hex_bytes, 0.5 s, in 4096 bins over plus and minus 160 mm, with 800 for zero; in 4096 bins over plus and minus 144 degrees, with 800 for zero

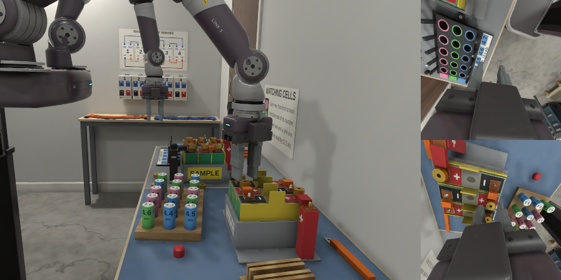R 81 206 621, 0 100 0, -88 0 -47, 30. L -206 171 1141, 0 100 0, -96 0 -27, 34. Base. Camera 349, 1 21 98, 100 -3 0

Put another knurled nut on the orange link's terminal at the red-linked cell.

36A93E6D48008035D5AF4800800800800800800A3B800800800
